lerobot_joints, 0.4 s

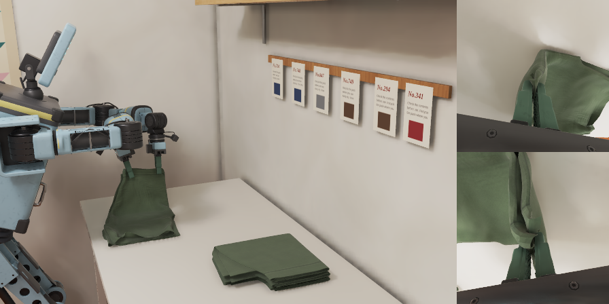R joints 112 4 -96 100 -104 95 -83, 430 33 940, 24 -15 -96, 3 99 -15, 7. L joints 106 17 -85 78 91 -85 -120, 545 35 940, -5 -17 -98, 1 -99 17, 5. Torso joints 439. Base. Camera 90 -2051 1589, 33 91 -26, 94 -35 -3
{"right_j1.pos": 112.5, "right_j2.pos": 3.7, "right_j3.pos": -95.5, "right_j4.pos": 100.5, "right_j5.pos": -104.0, "right_j6.pos": 95.0, "right_j7.pos": -82.6, "right_grip.pos": 7, "left_j1.pos": 106.3, "left_j2.pos": 17.3, "left_j3.pos": -85.1, "left_j4.pos": 78.0, "left_j5.pos": 90.8, "left_j6.pos": -84.6, "left_j7.pos": -119.7, "left_grip.pos": 4, "t1.pos": 439.4, "forward.pos": 0.0, "left.pos": 0.0, "turn_left.pos": 0.0}

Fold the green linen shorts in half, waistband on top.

{"right_j1.pos": 112.4, "right_j2.pos": 3.7, "right_j3.pos": -95.5, "right_j4.pos": 100.5, "right_j5.pos": -103.9, "right_j6.pos": 94.9, "right_j7.pos": -82.6, "right_grip.pos": 5, "left_j1.pos": 106.2, "left_j2.pos": 17.3, "left_j3.pos": -85.1, "left_j4.pos": 77.8, "left_j5.pos": 90.6, "left_j6.pos": -84.4, "left_j7.pos": -119.7, "left_grip.pos": 0, "t1.pos": 439.4, "forward.pos": 0.0, "left.pos": -50.7, "turn_left.pos": 0.0}
